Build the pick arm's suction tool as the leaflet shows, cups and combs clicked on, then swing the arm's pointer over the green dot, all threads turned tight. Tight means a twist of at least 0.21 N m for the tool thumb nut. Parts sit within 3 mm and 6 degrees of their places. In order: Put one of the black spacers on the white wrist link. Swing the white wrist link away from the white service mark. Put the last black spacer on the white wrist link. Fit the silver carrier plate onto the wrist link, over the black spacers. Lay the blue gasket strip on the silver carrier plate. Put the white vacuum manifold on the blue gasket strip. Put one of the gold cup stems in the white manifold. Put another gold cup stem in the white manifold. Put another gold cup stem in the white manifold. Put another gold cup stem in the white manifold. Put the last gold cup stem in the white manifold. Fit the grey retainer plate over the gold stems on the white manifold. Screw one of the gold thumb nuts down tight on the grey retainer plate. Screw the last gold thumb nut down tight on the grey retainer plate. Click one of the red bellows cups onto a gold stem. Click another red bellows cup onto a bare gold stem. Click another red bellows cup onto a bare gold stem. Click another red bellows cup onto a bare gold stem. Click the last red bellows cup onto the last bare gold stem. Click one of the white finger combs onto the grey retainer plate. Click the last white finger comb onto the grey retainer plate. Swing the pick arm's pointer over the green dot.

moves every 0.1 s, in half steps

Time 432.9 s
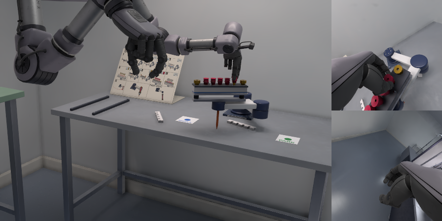C516 R491538465501600500589499455033t515523624i523571625m505571625r489540566l473537559e416544502 L580577662500600500472500404016t515471624i522439625m505440625r488457556l472460551e493540655

hold
L500508500
L500516500
L500518500
L500516500
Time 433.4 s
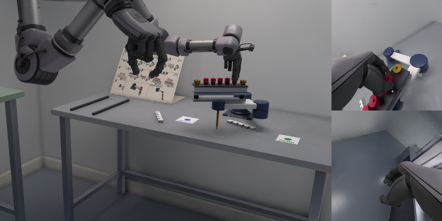C516 R491538465501600500589499455033t515523624i523571625m505571625r489540566l473537559e416544502 L580579663500600500472500404016t515471624i522439625m505440625r488457556l472460551e492541654

L498520499500502500500
L496524500
L496522500
hold
hold
L496512500
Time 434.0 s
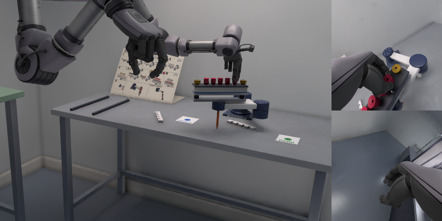C516 R491538465501600500589499455033t515523624i523571625m505571625r489540566l473537559e416544502 L580580663501600500471500404016t515472624i522441625m505441624r488457556l472460551e492541654

L496504500
L496498500
L497494501t503473490m500513494
L499492502
hold
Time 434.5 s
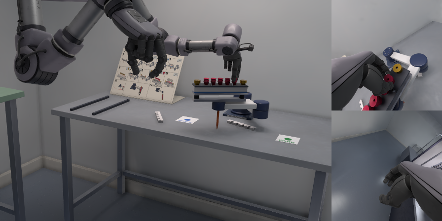C516 R491538465501600500589499455033t515523624i523571625m505571625r489540566l473537559e416545502 L580579662500600500471500404016t515471624i522440625m505440625r488457556l472460551e492541655

hold
L500496500
L500498500t502479493i499510496m500511495
Lt501493498i500504499m500504498
Lt500501500i500499500m500499500
hold
Li500499500m500499500
Lt500500499
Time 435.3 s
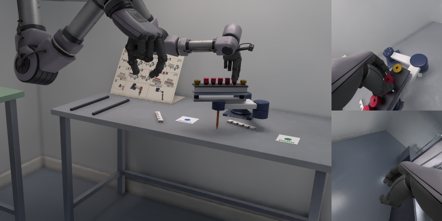C516 R491538465501600500589499455033t515523624i523571625m505571625r489540566l473537559e416544502 L580579662500600500471500404020t515474624i522438625m505438626r488457556l472460551e492541655

Lt500502500i500497500m500497500
Lt500505500i501493500m500492500r500501503l500501502
Lr500501505l500501504
Lt500502501r500501505l500501504
L500498500t500499501i500499500m500499500r500501505l500501505
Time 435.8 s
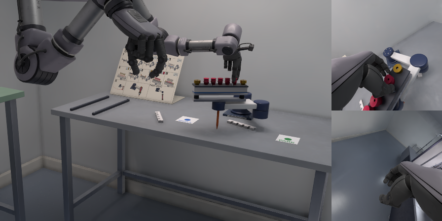C516 R491538465501600500589499455033t515523624i523571625m505571625r489540566l473537559e416544502 L580579662500600500471500404032t515478624i522431625m505431626r488458560l473461554e492541655

L500486500t500498500r500501505l500501504
L500474500t500498500r500501504l500501504
L501474498l500501502
L497482494500504500500t500501500i500498500m500498500r500501501
L482482476500514500500t500505500i500495500m500495500
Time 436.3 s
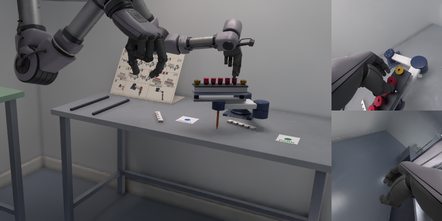C516 R491538465501600500589499455033t515523624i523571625m505571625r489540566l473537559e416544502 L579574662500600500470500405031t515476625i523430625m505430626r489460565l473462559e493540656

L465480457502526501500
L448486438502542501500
L438492427500554500500
L432498426499560502500
L434504431499562502500
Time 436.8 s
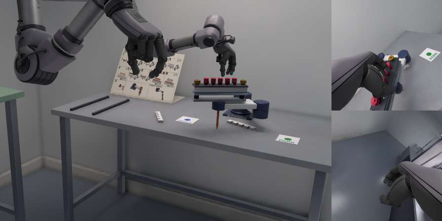C516 R491538465501600500589500455033t515523624i523571625m505571625r489540566l473537559e416544502 L566570645500600501434501425040t515481624i523426625m505426626r489460566l473462559e476548653

L437506438499564502500
L435510444497564501500
L437512449498566499500
L438514455500568500500
L442514461499568502500
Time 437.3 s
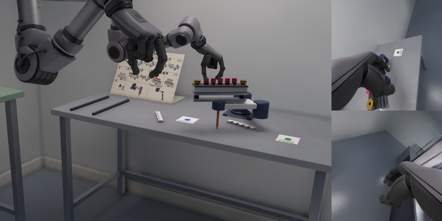C516 R491538465501600500589500455033t515523624i523571625m505571625r489540566l473537559e416544502 L549573630500600502403501476040t515481624i523426625m505426626r489460566l473462559e453551652

L444516470497568501500
L444518477497568501500
L444520481499568502500
L448520486499568502500
L448522493497568501500
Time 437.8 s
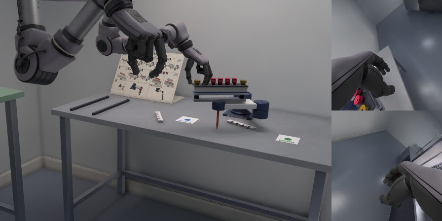C516 R491538465501600500589500455033t515523624i523571625m505571625r489540566l473537559e416544502 L535577624500600502405500532040t515481624i523426625m505426626r489460566l473462559e440545668

L451522501497568501500
L453524505498568503500
L456524512498568503500
L458526517499570502500
L460526525499568502500
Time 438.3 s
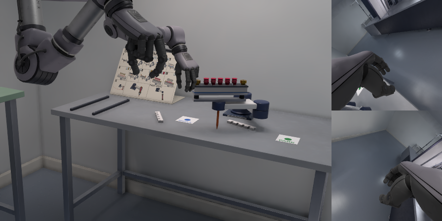C516 R491538465501600500589500455033t515523624i523571625m505571625r489540566l473537559e416544502 L521583626501600502450499586040t515481624i523426625m505426626r489460566l473462559e446527696

L461528528498566503500
L463530536499568502500
L466530543499566502500
L466530550499568502500
L471532555499568502500
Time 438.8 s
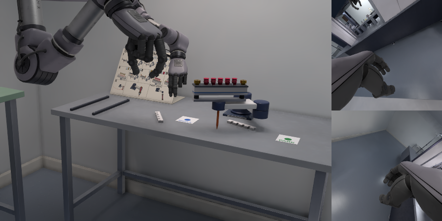C516 R491538465501600500589500455033t515523624i523571625m505571625r489540566l473537559e416544502 L511590634501600501504499600040t515481624i523426625m505426626r489460566l473462559e461510709

L474534561501566503500
L473536566501566503500
L477536572501564503500
L478540577501566503500
L481542584502564501500
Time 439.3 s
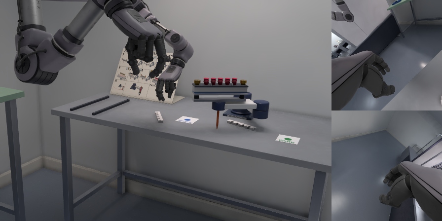C516 R491538465501600500589499455033t515523624i523571625m505571625r489540566l473537559e416544502 L503601653501600499566500575040t515481624i523426625m505426626r489460566l473462559e464512708

L483544589503562502500
L486550596503562502500
L489556598502560501500
L492564597502554501500
L495568592504546500500
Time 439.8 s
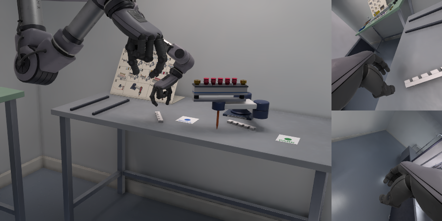C516 R491538465501600500589499455033t515523624i523571625m505571625r489540566l473537559e416544502 L499615678501600499596500528040t515481624i523426625m505426626r489460566l473462559e460523700

L496558562504530500500
L497544533503516499500
L501526514503506499500
L501512505
hold
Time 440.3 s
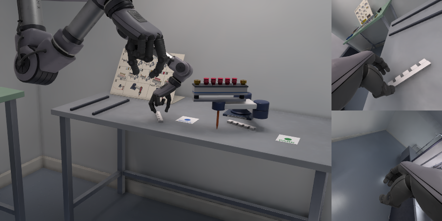C516 R491538465501600500589499455033t515523624i523571625m505571625r489540566l473537559e416544502 L499625687500600500599500514040t515481624i523426625m505426626r489460566l473462559e459530693

hold
hold
hold
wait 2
L500512500
L500526500
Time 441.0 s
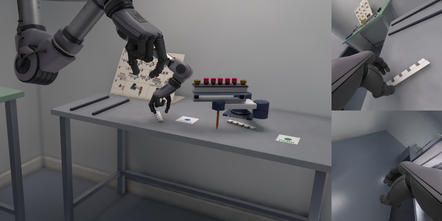C516 R491538465501600500589499455033t515523624i523571625m505571625r489540566l473537559e416544502 L499626687500600500599500514040t515481624i523426625m505426626r489460566l473462559e459531692

L499534497499500502500
L498536499
L500530500
L500522500
L500512500
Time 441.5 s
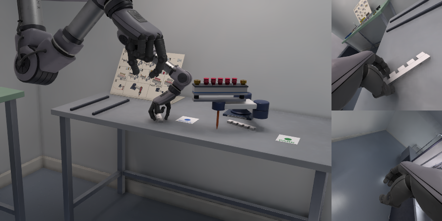C516 R491538465501600500589499455033t515523624i523571625m505571625r489540566l473537559e416544502 L498635687500600500599501514040t515481624i523426625m505426626r489460566l473462559e461537684

L500506500
hold
hold
Lt500497500i500502500m500503500
Lt500493500i500505500m500506500
Lt500490500i499508500m500509500
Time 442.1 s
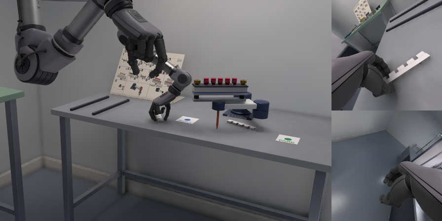C516 R491538465501600500589499455033t515523624i523571625m505571625r489540566l473537559e416544502 L498635687500600500599500514035t515478625i523428625m505428626r489460566l473462559e462538683

Lt500489500i499510500m500510500
Lt500490500i499511500m500506500
Lt500501500i499505500m500501500
Lt501494498i500502499m500504498
Lt502482494i500507497m500509496r500499498l500500498
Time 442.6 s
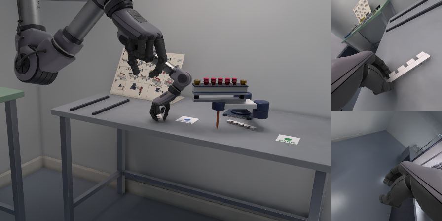C516 R491538465501600500589499455033t515523624i523571625m505571625r489540566l473537559e416544502 L498635687500600500599500514020t515472625i522436626m505436626r489460566l473462559e462537683

Lt503472489i499511495m500513494r500500497
Lt503472489i499513495m500514494r500500497l500500497
Lt503472489i499514495m500515494r500500497
Lt503473490r500500497l500500498
Lr500500497l500500498
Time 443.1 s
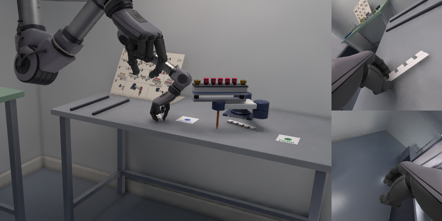C516 R491538465501600500589499455033t515523624i523571625m505571625r489540566l473537559e416544502 L498635687500600500599500514018t515469624i522436625m505437625r489460561l473462556e462538683

Lr500499497l500500498
hold
L500498500t503473489r500499498l500499498
R500498500 L500486500
R501494503500498500500 L500472500m500514494r500499498l500499498
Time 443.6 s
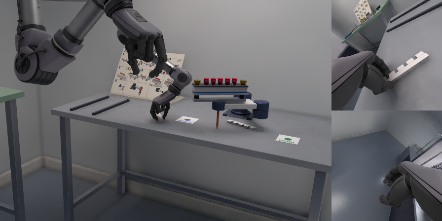C516 R491538465501600500589500455033t515523624i523571625m505571625r489540566l473537559e416544502 L498633686500600500599500514018t515469624i522436625m505437625r488459557l473462553e461537684

R507492508500492496500 L502450501
R513490517500486493500 L505430496500498500500
R522492529500478488500 L508412486498494499500r500499499l500499499
R530494536502472485500 L513404473498490499500
R532498540503470483500 L519404460497484498500
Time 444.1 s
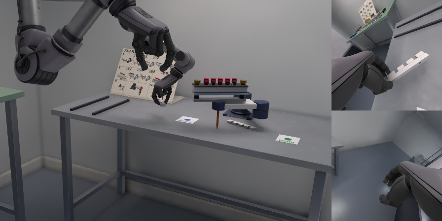C516 R497535472510599502596491472033t515523624i523571625m505571625r489540566l473537559e416545503 L501612682501600500598499519018t515469624i522436625m505436625r488457555l472460551e461522701

R532500540503468483500 L524412447496480500500
R532504540504468481500 L528420440495478501500
R531504539506468482500 L531426430493476500500
R531504539507468483500 L533436427493474500500
R533506538507468483500 L537442424493474500500
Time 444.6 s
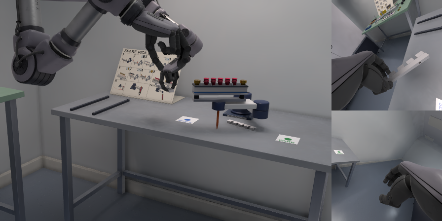C516 R506536483524597511597476501033t515523624i523571625m505571625r489540566l473537559e414545504 L509592664502600496592499540018t515469624i522436625m505436625r488457555l472460551e474503711

R533508538507468483500 L539448421492474502500
R532506540509468484500 L538452418491474504500
R533508538511468485500 L539458416493474505500
R534508536513466486500 L540462415493474505500
R534510536512468488500 L538466415491474504500
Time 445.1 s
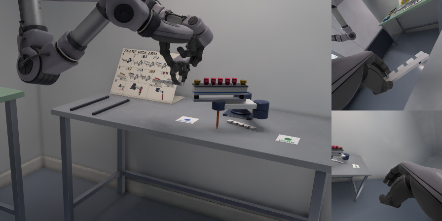C516 R515538494530591528589463527033t515523624i523571625m505571625r489540566l473537559e418545504 L519580642500600490579506561018t515469624i522436625m505436625r488457555l472460551e479510706

R533510538512468488500 L539468414490476506500
R535510539514468487500 L539472414491476508500
R534510536513468489500 L538474411491476508500
R535510539515468490500 L539474409491478508500
R537510540515468490500 L540476412489478510500
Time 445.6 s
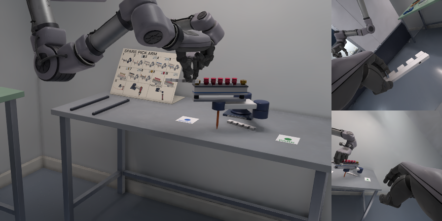C516 R525541506527583548573449546033t515523624i523571625m505571625r489540566l473537559e428543506 L530572618496598481563518575018t515469624i522436625m505436625r488457555l472460551e482528688

R535510539514468492500 L538478411488480512500
R537512540516468493500 L537480408490480513500
R539514541517468494500 L537482408490480513500
R538514543516468496500 L536482410487480514500
R538516545516468496500 L537482408486482515500
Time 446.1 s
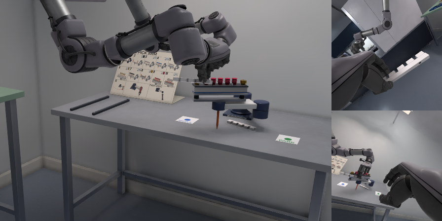C516 R534544518514573567553438557033t515523624i523571625m505571625r489540566l473537559e445537508 L540567592487594469545533583018t515469624i522436625m505436625r488457555l472460551e488540663

R536516542515472497500 L534484409488484516500
R528518539513476498500 L532486405488484516500
R520516533508482498500 L531488407488486516500
R511512520 L531490407487486518500
R505504507500498500500 L528490408486488520500
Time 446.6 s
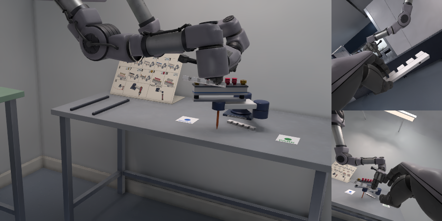C516 R540548527503567574542432559033t515523624i523571625m505571625r489540566l473537559e458528511 L548564569478588457529548583018t515469624i522436625m505436625r488457555l472460551e495542639

L525492406487490522500
L525492406487490522500
L524492407486492524500
L519496412486494524500
L513498426489496519500
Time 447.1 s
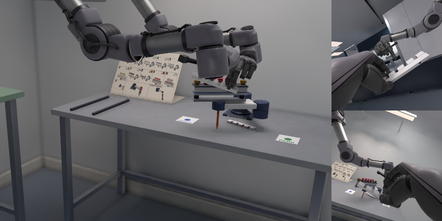C516 R540548527503567574542432560033t515523624i523571625m505571625r489540566l473537559e459528511 L554561541461573444509564577018t515469624i522436625m505436625r488457555l472460551e504534619

L509498445491496516500
L506500466494498510500
L503500483
hold
L500500500
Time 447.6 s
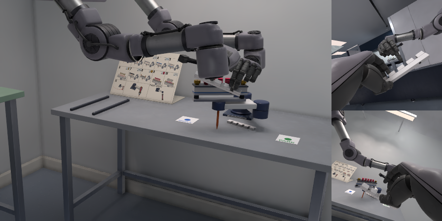C516 R540548527503567574542432560033t515523624i523571625m505571625r489540566l473537559e459528511 L555561534457569441504567574018t515469624i522436625m505436625r488457555l472460551e508529613

hold
hold
R499510506503500499500
R497520512505500499500
R497528521507498500500
R498528524505498499500 L500500500501500503500
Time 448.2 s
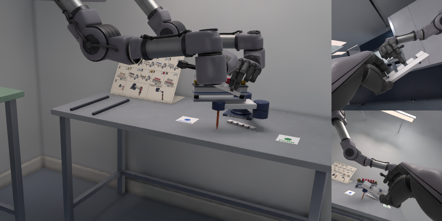C516 R539552530503564576542430557033t515523624i523571625m505571625r489540566l473537559e458528512 L555561534458569441504567574018t515469624i522436625m505436625r488457555l472460551e508529613

R500524523503500499500
R501518519 L500500500500500500500
R501512514
R499506509
R501502503
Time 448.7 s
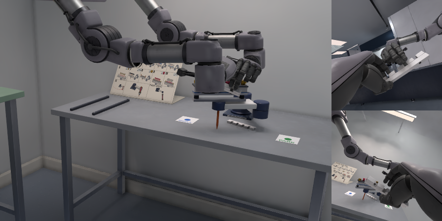C516 R539556535503563577542429557033t515523624i523571625m505571625r489540566l473537559e458530515 L555561534457569441504566575018t515469624i522436625m505436625r488457555l472460551e508529613

hold
hold
Rm500499500
Rt500504500i500497500m500496500
Rm500496500
Ri500497500m500496500
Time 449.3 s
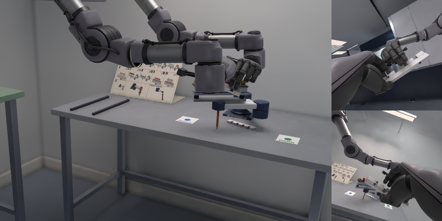C516 R539556535503563577542429557027t515526624i522569625m505567625r489540566l473537559e458529515 L555561534457569441504566575018t515469624i522436625m505436625r488457555l472460551e508529613

Rt500503500i500497500m500496500
Ri500497500m500496500
Rt500503500i500497500m500496500
Rt500503500i500497500m500496500
Rt500503500i500497500m500496500
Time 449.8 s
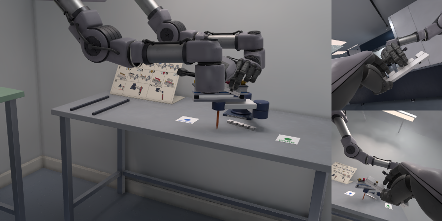C516 R539556535503563577542429557018t515530624i522564625m505561625r489540566l473537559e458529515 L555561534457569441504566575018t515469624i522436625m505436625r488457555l472460551e508529613

Rt500503500i500497500m500495500
Rt500503500i500497500m500495500
Rt500503500i500497500m500495500
Rt500503501i500497501m500501500
Rt500499500i500497500m500501499
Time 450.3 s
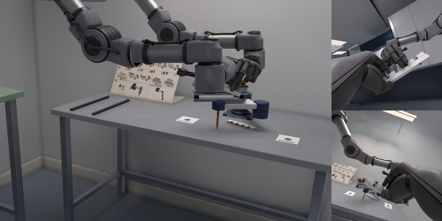C516 R539556535503563577542429557011t515533625i522560625m505558626r489540566l473537559e458529515 L555561534457569441504566575018t515469624i522436625m505436625r488457555l472460551e508529613

Rt500498500i500495500
Ri499494500
hold
Rt501506499i500499499m500498500
Rt501514496i500496497m500495498r500501498l500501498
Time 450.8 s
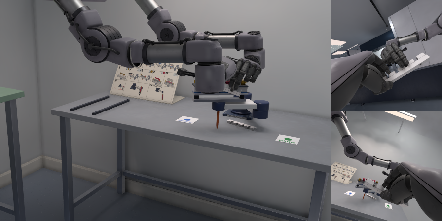C516 R539556535503563577542429557011t515531625i521555626m505558625r489540566l473537559e458529515 L555561534457569441504566575018t515469624i522436625m505436625r488457555l472460551e508529613

Rr500500497l500500497
Ri499494498r500500497
Rt502511496i499492497m500495497r500500497l500500498
Rr500500497l500500498
Rt502511497m500494498r500500497l500500498
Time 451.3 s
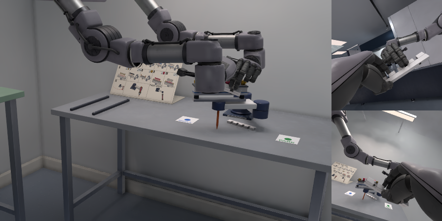C516 R539556535503563577542429557007t515535623i521556625m505557624r489540561l473538555e458529515 L555561534457569441504566575018t515469624i522436625m505436625r488457555l472460551e508529613

Rr500500497l500500498
Lt502480493i499511497m500511496
Rt502512496r500501497l500501498 Lt501493498i500504499m500504499
Lt500501500i500499500m500499500
hold
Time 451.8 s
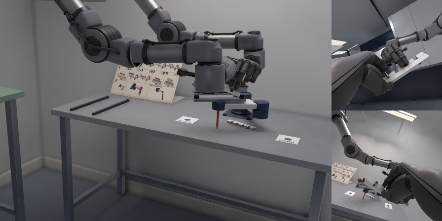C516 R539556535503563577542429557007t515535624i521556625m505556625r488541557l473538552e458529515 L555561534457569441504566575021t515472624i522435625m505435626r488457555l472460551e508529613

Rm500495497r500502499l500501499 Li500499500m500499500
Lt500500499i500499500m500499500
Lt500502500i500497500m500497500
Rl500501499 Lt500506500i501494500m500493500r500501503l500501502
Lm500495499r500503506l500501504
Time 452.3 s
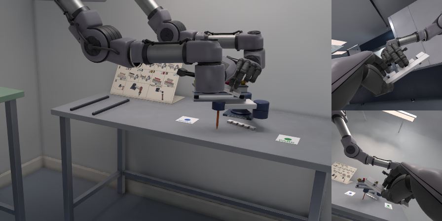C516 R539556535503563577542429557007t515535624i521556625m505556624r488543556l472540551e458529515 L555561534457569441504566575030t515475624i523430625m505430626r488458557l473461552e508529613

Li500498500r500502507l500501505
R500498500 L502498501t500501500r500502506l500501505
R500488500 L506490506r500500504l500501504
R500480500 L512480516r500500503l500501503
R500484500 L522468529
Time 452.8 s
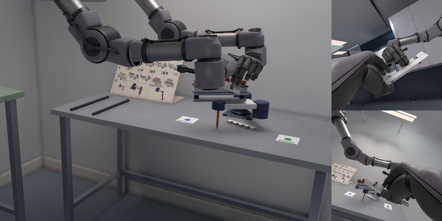C516 R539553534503564577542429557007t515535624i521556625m505556624r488543556l472540551e458530515 L557558537457569441504566575033t515477624i523429625m505429625r489460565l473463559e508529614

R500490500 L529458542500498500500
L524456551505488496500
L512466558511478493500
L504474560516472493500
L502476557516470493500
